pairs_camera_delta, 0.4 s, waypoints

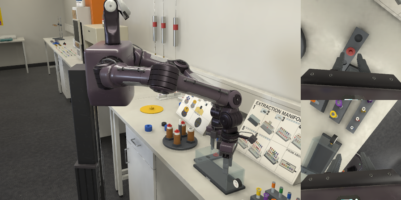R 307 268 1184, 2 95 32, -45 30 -84, 53. L 350 257 1573, 2 95 32, 76 20 -62, 34. Base. Camera 810, -2 -95 -32

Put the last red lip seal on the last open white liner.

R: position x=+0 y=-1 z=+1 rotation rx=-0.1 ry=+0.0 rz=+0.0 | L: position x=+0 y=+24 z=+8 rotation rx=-0.2 ry=+0.2 rz=-0.4 | base forward=+0 left=+0 turn_left=+0.0
